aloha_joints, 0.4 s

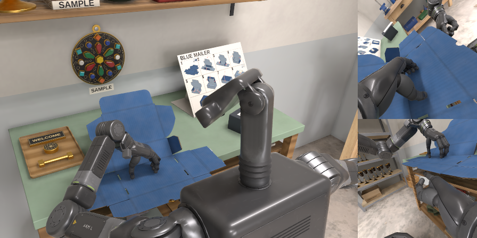R joints 24 65 -58 129 109 -13 -15, 291 -63 738, -26 76 -59, 83 49 26, 0, tips 36 85 80, 26 143 98, 5 40 64, -10 37 58, -22 37 54. L joints 71 22 -49 85 84 -86 -43, 522 35 817, 1 -1 -100, 7 100 -1, 70, tips 15 -4 125, 21 -89 125, 4 -89 125, -12 -90 122, -28 -91 109. Torso joints 173. Base. Camera -299 414 1569, 73 -46 -51, -52 -86 4
[1.233, 0.385, -0.852, 1.489, 1.468, -1.504, -0.754, 0.73, 0.015, -0.004, 0.125, 0.021, -0.089, 0.125, 0.004, -0.089, 0.125, -0.012, -0.090, 0.122, -0.028, -0.091, 0.109, 0.418, 1.142, -1.007, 2.247, 1.897, -0.221, -0.253, 0.00, 0.036, 0.085, 0.080, 0.026, 0.143, 0.098, 0.005, 0.040, 0.064, -0.010, 0.037, 0.058, -0.022, 0.037, 0.054, 0.173, 0.000, 0.000, 0.000]

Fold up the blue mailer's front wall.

[1.209, 0.389, -0.857, 1.486, 1.462, -1.489, -0.767, 0.71, 0.015, -0.008, 0.125, 0.021, -0.090, 0.125, 0.003, -0.092, 0.126, -0.013, -0.090, 0.122, -0.027, -0.091, 0.109, 0.470, 1.189, -0.919, 2.360, 1.537, -0.329, 0.252, 0.00, 0.036, 0.086, 0.080, 0.027, 0.146, 0.093, 0.005, 0.040, 0.064, -0.010, 0.037, 0.058, -0.022, 0.037, 0.054, 0.172, 0.000, 0.000, 0.000]
